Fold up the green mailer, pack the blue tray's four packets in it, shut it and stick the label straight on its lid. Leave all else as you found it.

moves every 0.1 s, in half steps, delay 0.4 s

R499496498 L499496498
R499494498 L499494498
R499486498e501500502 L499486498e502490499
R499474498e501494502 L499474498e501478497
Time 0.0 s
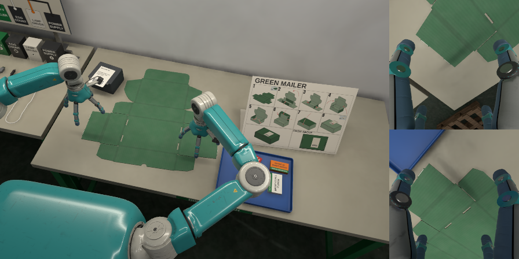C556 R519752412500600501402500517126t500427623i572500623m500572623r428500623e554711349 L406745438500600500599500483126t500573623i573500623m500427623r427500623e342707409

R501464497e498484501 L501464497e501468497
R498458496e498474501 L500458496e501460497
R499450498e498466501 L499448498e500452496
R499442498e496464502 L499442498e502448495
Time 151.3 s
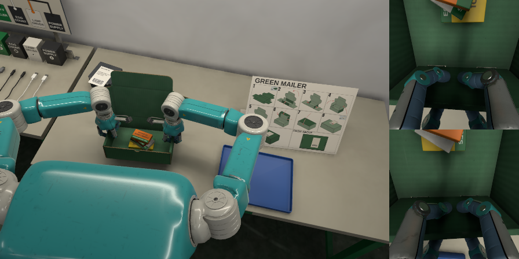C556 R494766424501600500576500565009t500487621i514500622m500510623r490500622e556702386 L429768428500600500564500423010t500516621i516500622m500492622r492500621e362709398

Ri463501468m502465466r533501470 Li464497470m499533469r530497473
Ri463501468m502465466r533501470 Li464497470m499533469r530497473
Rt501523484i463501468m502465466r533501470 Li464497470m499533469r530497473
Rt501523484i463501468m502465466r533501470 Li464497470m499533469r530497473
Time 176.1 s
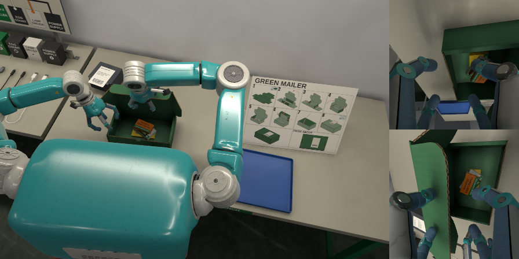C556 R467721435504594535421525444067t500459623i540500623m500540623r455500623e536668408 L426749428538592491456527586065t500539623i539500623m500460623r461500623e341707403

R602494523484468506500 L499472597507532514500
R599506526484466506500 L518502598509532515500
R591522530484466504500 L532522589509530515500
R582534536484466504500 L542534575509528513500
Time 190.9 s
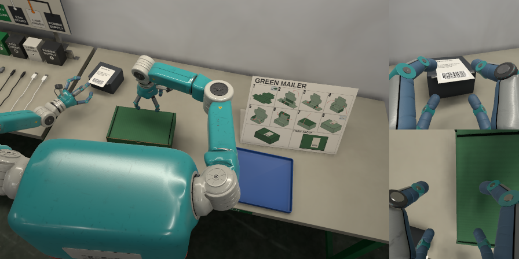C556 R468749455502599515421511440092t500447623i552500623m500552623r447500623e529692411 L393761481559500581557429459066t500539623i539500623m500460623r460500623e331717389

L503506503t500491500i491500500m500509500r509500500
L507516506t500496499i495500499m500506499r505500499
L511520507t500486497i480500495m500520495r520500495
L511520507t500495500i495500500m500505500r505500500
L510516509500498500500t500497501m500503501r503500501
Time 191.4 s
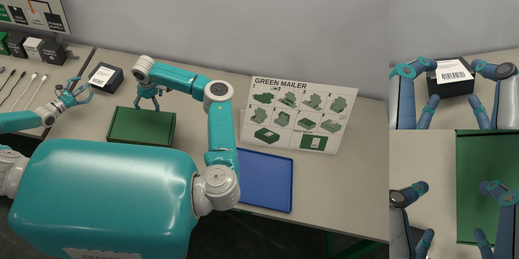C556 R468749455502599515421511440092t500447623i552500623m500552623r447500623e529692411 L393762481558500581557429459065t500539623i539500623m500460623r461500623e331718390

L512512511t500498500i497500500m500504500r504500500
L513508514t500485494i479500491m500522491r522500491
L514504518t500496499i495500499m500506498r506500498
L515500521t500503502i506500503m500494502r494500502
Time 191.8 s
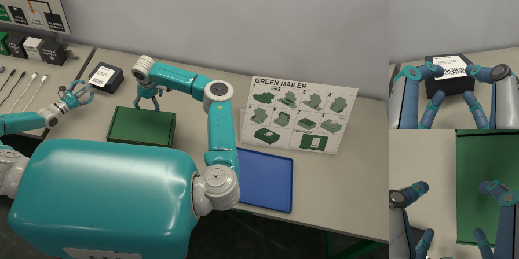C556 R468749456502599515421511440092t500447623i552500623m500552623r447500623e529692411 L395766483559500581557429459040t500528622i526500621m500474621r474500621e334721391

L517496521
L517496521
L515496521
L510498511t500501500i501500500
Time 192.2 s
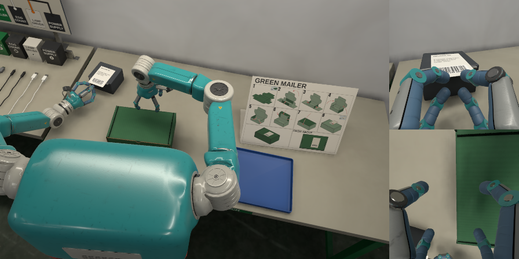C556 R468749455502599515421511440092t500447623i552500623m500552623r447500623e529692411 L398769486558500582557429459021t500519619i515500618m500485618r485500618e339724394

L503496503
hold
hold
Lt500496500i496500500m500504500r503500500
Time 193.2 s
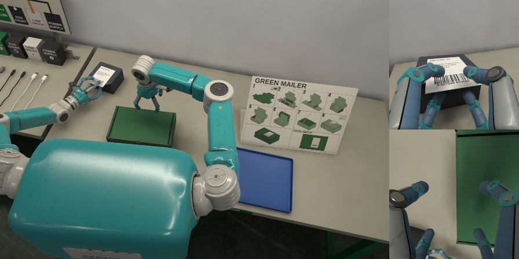C556 R468749456502599515421511440092t500447623i552500623m500552623r447500623e529692411 L402769492558500582557429459037t500525623i525500623m500475623r474500623e344725398

Lt500495500i494500500m500505500r504500500
Lt500495500i494500500m500505500r504500500
Lt500495500i494500500m500505500r504500500
Lt500495500i494500499m500505500r504500500
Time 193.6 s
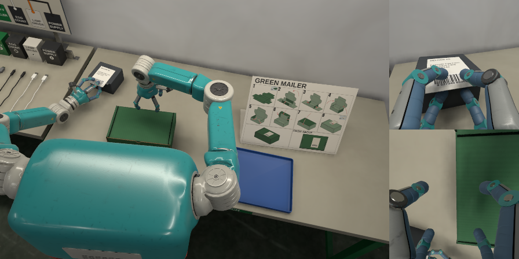C556 R468749455502599515421511440092t500447623i552500623m500552623r447500623e529692411 L402769492558500582557429459025t500518623i519500623m500480623r479500623e344725398

Lt500495500i494500499m500505500r504500500
Lt500495500i494500500m500505500r505500500
Lt500495500i495500500m500505500r505500500
Lt500495500i495500500m500505500r505500500
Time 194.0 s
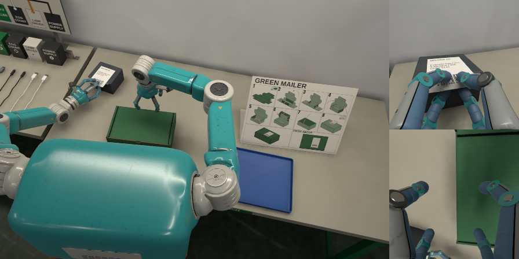C556 R468749455502599515421511440092t500447623i552500623m500552623r447500623e529692411 L402769492558500582557429459015t500513623i514500624m500485623r483500623e344725398

Lt500500499i499500499m500506499r505500500
Li499500499m500501499r505500500
Lt500500499r505500500
Lr506500499
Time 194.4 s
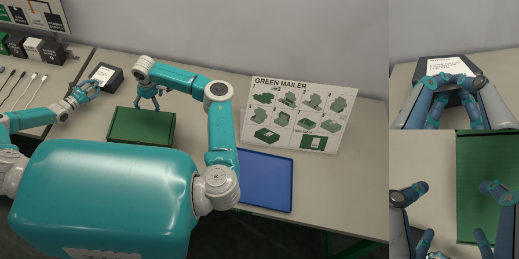C556 R468749455502599515421511440092t500447623i552500623m500552623r447500623e529692411 L402768492558500582557429459004t500508624i508500624m500490624r488500623e344725398

Lt500495497i493500496m500508496r506500496
Lt500491495i486500492m500514493r512500492
Lt500489494i484500490m500516491r514500490
Lt500492496i487500493m500512494r511500493
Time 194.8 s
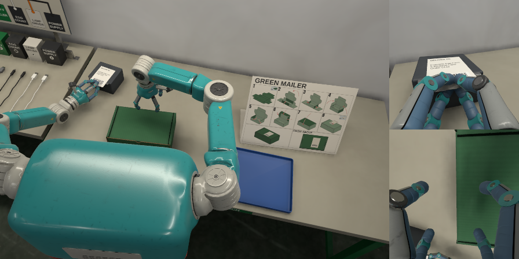C556 R468749456502599515421511440092t500447623i552500623m500552623r447500623e529692411 L402769492558500582557429459004t500509623i508500624m500491624r491500624e344725398

hold
hold
L499490496m500512493r511500493
L497480495
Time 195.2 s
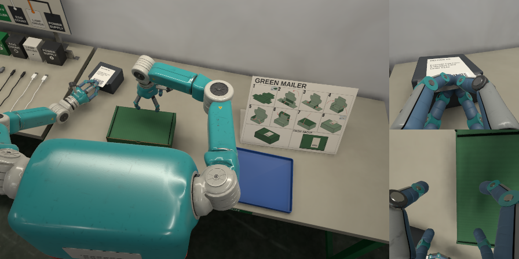C556 R468749456502599515421511440092t500447623i552500623m500552623r447500623e529692411 L402769492558500582557429459000t500507623i507500623m500493623r493500623e344725398

L496472493t500491495i486500492m500514492r513500493
L494466490t500490494i485500491m500515491r514500492
L494460490i484500490r514500491
L494458492m500516491
L498470493t500490494m500516490r515500491
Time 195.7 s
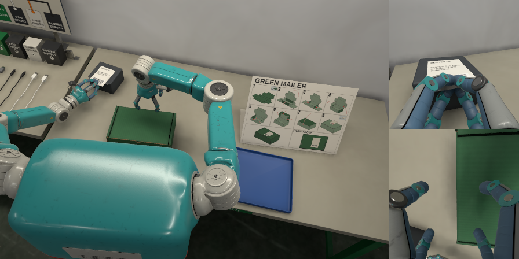C556 R468749456502599515421511440092t500447623i552500623m500552623r447500623e529692411 L402766492558500582557429459000t500507623i507500623m500493623r493500623e343724397

hold
hold
hold
Rt500507500i491500500m500492500r508500500 L515488475500498500500
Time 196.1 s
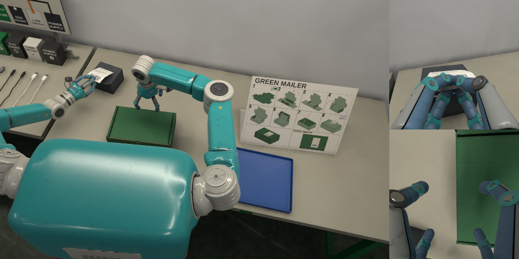C556 R468749456502599515421511440092t500447623i552500623m500552623r447500623e529692411 L401759490558500582558429459000t500507623i507500623m500494623r493500623e338720395

Rt500510500i488500500m500488500r512500500 L532478450499496502500
Rt500510500i488500500m500488500r512500500 L543476431498494501500e473508468
Rt500507500i495500500m500495500r505500500 L550476420498494499500e479502476
Rt500501500i499500500 L553482415498492501500e488502484
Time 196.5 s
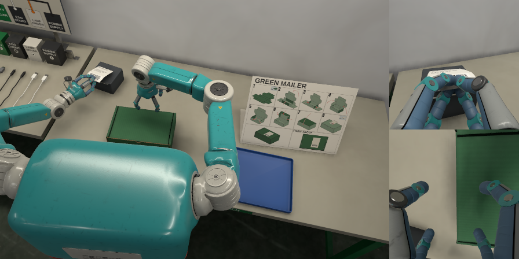C556 R468749456502599515421511440089t500448623i551500623m500551623r448500623e529692411 L402758488557500582558429460000t500507623i507500623m500494623r493500623e336720394

Rt500501500i492500499m500492499r509500499 L556488413498492501500e496506491
Rt500502500i498500500m500498500r503500500 L558496412498492501500i484501490m501517490r515501491
Rt500505499i494500499m500494499r506500499 L560498414499494502500
Rt500502500i502500500m500502500r498500500 L559500416498494501500
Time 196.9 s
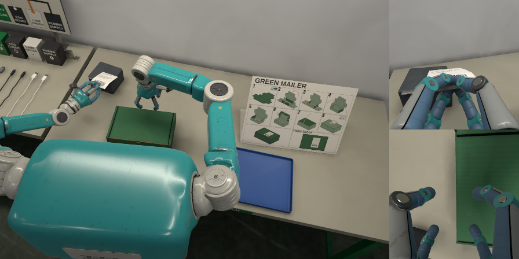C556 R468749455502599515421511440070t500458623i541500623m500541623r458500623e529692411 L411753474554501584559429463000t500507623i507500623m500494623r493500623e332721389

L563500417498492499500
L567500418498492499500
L570498423498492501500
L574498431498490501500i484501490m501517489r515500490
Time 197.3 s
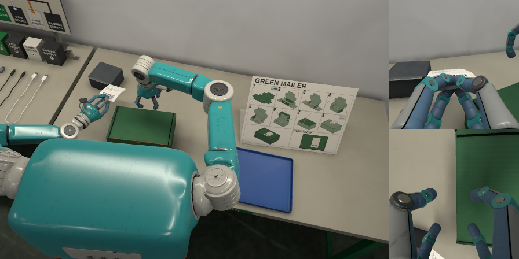C556 R468749455502599515421511440062t500461623i537500623m500537623r463500623e529692411 L423753456549503587562429468000t500507623i507500623m500494623r493500623e333724388

L581494436498490501500e584562510
L586494440498492501500
L586494448498492501500
L575500460498492499500
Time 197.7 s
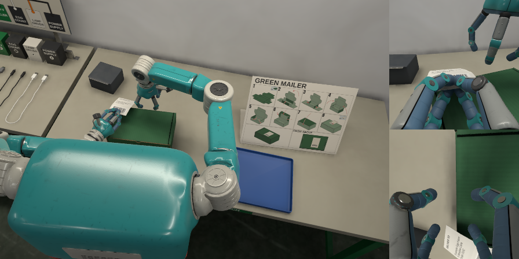C556 R468749455502599515421511440065t500460623i539500623m500539623r460500623e529692411 L439753438542506590565428474000t500507623i507500623m500494623r493500623e346739388

L560504470498494499500
R500506494 L536514482496498501500i484501490m501517489
R499514489500498500500 L512522495491500502500i484501490m501517489
R499518487 L500520500481500501500i484501490m501517489
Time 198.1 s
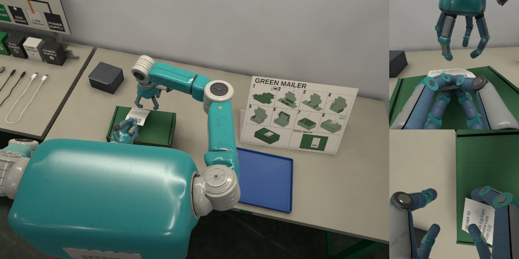C556 R468749455502599515421511440065t500460623i539500623m500539623r460500623e529692411 L457753427536508593567428480000t500507623i507500623m500494623r493500623e366750388

R499518487 L498512499472500503500i484502490m501517489
R499518487 L501506498466500503500i484502490m501517488
R501516490 L500504500466500503500i484502490m501517488
R500510492500498500500 L500502500479500503500i484502490m501517488
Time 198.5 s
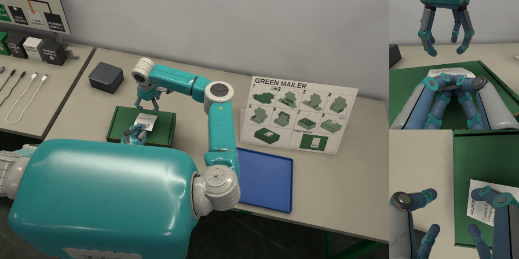C556 R468751454502599515421511440065t500460623i539500623m500539623r460500623e529693411 L461757425535513593567428485000t500507623i507500623m500494623r493500623e372753387

Li484502490m501517489
Li484502490m501517489
Li484502490m501517489
R500496500 Li484502490m501517489
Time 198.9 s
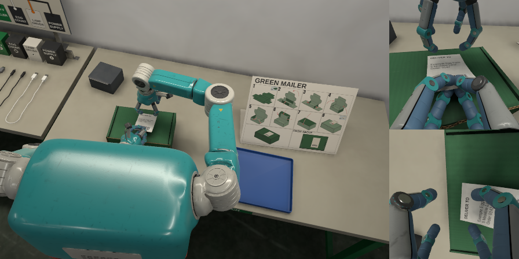C556 R468755452502599515421511439065t500460623i539500623m500539623r460500623e530695410 L461760425534535587569428502000t500507623i507500623m500494622r493500623e372752387

Li484502490m501517489
R500500494 L503498497498500499500i484502490m501517489
R497506487 L509496496492496500500i485502490m501517489r516500490
R498510483 L511498497485496500500i485502491m501517489
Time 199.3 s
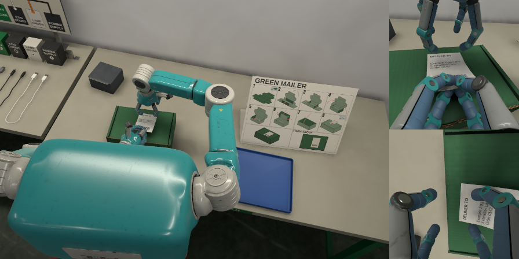C556 R468756452502599515422511439065t500460623i539500623m500539623r460500623e530695410 L461760425534536587569428503000t500507623i507500623m500494622r493500623e373752388

R497510481 L508500500481498501500i485502491m501517489
R497510481 L501502502479500503500i485502491m501517489
R498510483 L502502501477500502500i485502491m501517489
R499512487 L500502500481500501500i485502491m501517489r515500490
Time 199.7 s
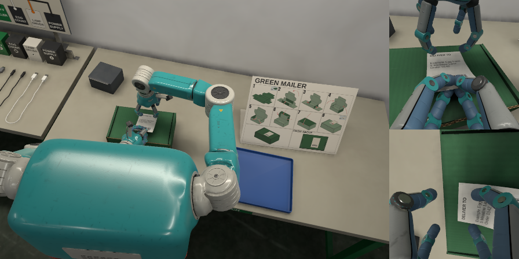C556 R468757451502599515422511439065t500460623i539500623m500539623r460500623e530696410 L462760425533540586569428507000t500507623i507500623m500494622r493500623e374753388

R500514492 L500500500489500501500i485502491m501517489
R499516496 Li485502491m501517489
R499516498 Li485502491m501517489
R501514498 Li485502491m501517489
